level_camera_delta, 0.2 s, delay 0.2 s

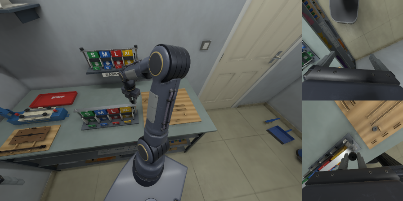R -127 536 459, 0 100 0, 89 0 -45, 26. L -470 435 -39, 0 100 0, -45 0 -89, 110. Base. Head -63 49. Camera 737, 0 75 66, 100 0 0

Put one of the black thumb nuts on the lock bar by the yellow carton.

R505507509500500500494 L500500500 B500500500 E501500
